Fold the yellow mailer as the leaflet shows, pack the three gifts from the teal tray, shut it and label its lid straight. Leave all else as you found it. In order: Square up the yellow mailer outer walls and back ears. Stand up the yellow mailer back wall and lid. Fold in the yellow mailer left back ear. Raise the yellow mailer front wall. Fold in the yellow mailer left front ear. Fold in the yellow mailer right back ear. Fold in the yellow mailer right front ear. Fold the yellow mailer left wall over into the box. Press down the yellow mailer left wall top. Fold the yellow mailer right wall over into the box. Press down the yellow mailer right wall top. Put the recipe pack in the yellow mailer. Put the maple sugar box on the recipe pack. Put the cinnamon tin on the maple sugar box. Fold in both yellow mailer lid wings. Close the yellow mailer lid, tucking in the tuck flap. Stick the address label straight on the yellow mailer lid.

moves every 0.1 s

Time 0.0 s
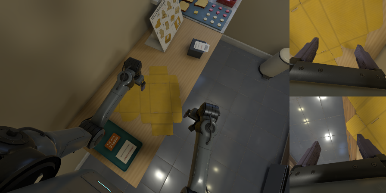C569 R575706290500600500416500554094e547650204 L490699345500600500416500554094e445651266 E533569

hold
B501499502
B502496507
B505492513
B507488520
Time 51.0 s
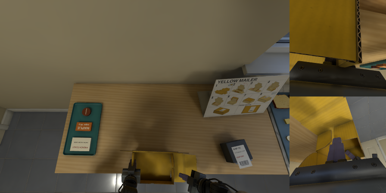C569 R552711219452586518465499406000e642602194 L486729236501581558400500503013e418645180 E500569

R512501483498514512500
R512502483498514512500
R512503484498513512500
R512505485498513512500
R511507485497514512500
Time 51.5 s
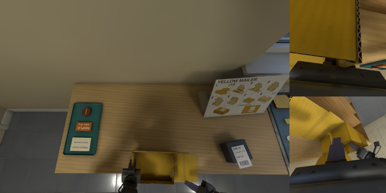C569 R559712210439574528444485419000e643597190 L486729236501581558400500503013e418645180 E500569

R511509486497514512500
R512510487498513511500
R511511488498513511500
R511513489498514512500
R510514490498514512500
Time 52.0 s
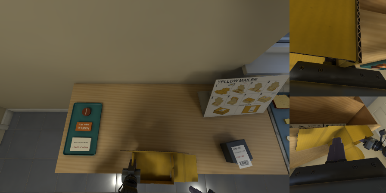C569 R564718203433561542430467437000e638602181 L486729236501581558400500503013e418645180 E500569

R510515490497513511500
R510516493497513511500
R510517495498514512500
R509519495498514512500
R509519497497513511500
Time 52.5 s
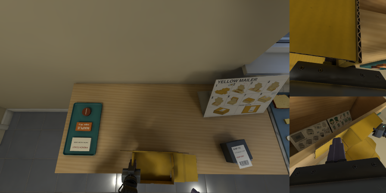C569 R569728199433548557426447458000e627613170 L486729236501581558400500503013e418645180 E500569

R510520500497513511500
R510522502498513511500
R509526508499509508500
R508528516499505504500
R504519526
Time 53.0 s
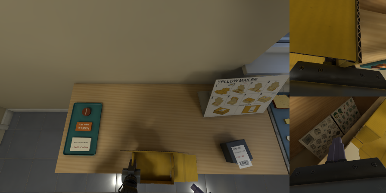C569 R574741204437540567429435472000e610628167 L486729236501581558400500503013e418645180 E500569

R499505528
R502483518498500498500
R503464506497500497500
R500457500494500494500
R493457501492500491500e541451503
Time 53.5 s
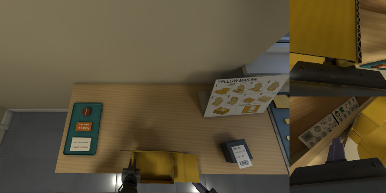C569 R573727210440549563425439476000e623615167 L486729236501581558400500502013e418645180 E500569

R486459501491500491500e536456511
R480463501491500492500e529467519
R474467502491500492500e523479525
R472472502491500491500e517488525
R470477501491500491500e508495514
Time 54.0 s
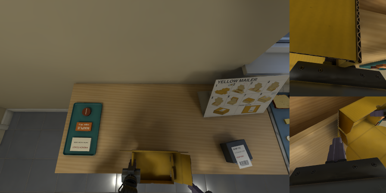C569 R560709210451570552415449487000e638599178 L486729236501582558400500502013e418645180 E500569

R472483503491500492540
R485492511491500494540
R501499519492500496540
R509502523492500497540
R509502523491501497540
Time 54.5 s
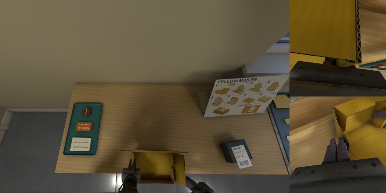C569 R556706218458582539410457495015e641598184 L486729236501582558400499502013e418645180 E500569

R509501523491501496540
R509501523491500496540
R509502523491500497530
R507501521492500497500
R492497514495500497500
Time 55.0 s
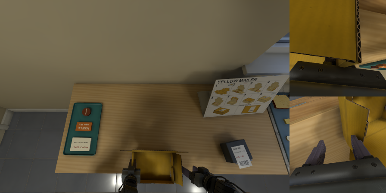C569 R560706229465590526407463502066e644597194 L486729236501582558400499502013e418645180 E500569

R475494508
R467498504503502498500
R468503504507503497500
R471512504510504497500
R475519507513505496500
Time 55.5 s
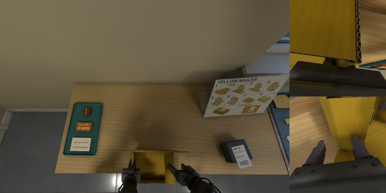C569 R544709232470588537406467502066e633613182 L486729236501582558400500502013e418645180 E500569

R482521507514504493500 L500505504505501500500
R490520506513503489500
R498518504511503486500
R501516503510503484492
R501515503509502485500
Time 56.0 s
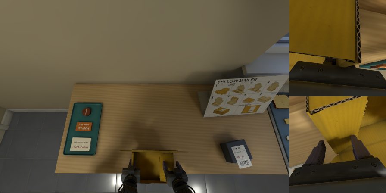C569 R539718234492582556401489502066e609628167 L486729236501581558400500502013e418645180 E500569

R500514504507501488482
R501515503505500491500
R503515501503500494472
R505515500
R504514500500500499460
